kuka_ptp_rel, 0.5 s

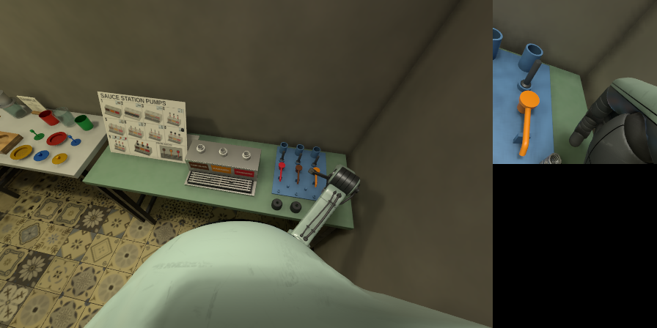R joints 51 11 105 2 -79 -3, 450 -419 83, 0 0 -100, 66 -75 0, 15, tips 19 33 148, 20 80 150, 8 52 89, -13 48 79. Torso joints 637. Base. Head -8 56. Camera 100 -10 845, 55 -8 -83, -14 -99 0

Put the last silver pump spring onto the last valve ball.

PTP_REL {A1 -0.78, A2 -1.36, A3 -3.76, A4 -0.44, A5 5.14, A6 0.59}
GRIP(14.7)
